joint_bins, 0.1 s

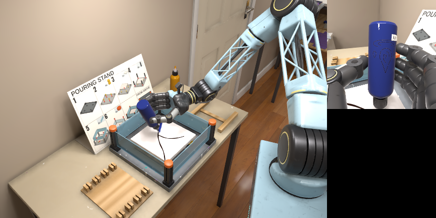R joints 79 57 39 122 66 58 -70, 603 -166 187, 63 77 -7, 77 -64 0, 46, tips 0 -35 176, 30 34 178, 0 33 178, -30 32 178. Torso joints 551. Base. Camera 251 622 897, 27 -73 -62, -94 -35 0

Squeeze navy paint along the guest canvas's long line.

128 128 129 130 129 127 126 52 128 128 128 128 128 128 128 128 128 128 128 128 128 128 128 128
